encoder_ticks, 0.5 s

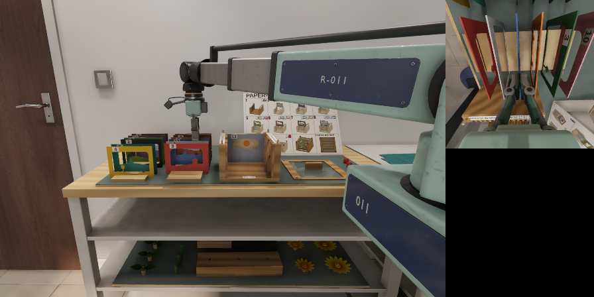R joints 55 94 133 133 0 -94 -53, 461 -594 925, -1 0 -100, -3 -100 0, 1. Torso joints 612. Base. Camera 371 268 1108, -1 -97 -25, -100 1 -1
2677,3117,133,133,2046,975,1441,1,612,0,0,2048

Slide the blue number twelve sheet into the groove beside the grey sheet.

2677,3177,136,136,2046,916,1440,0,612,0,0,2048
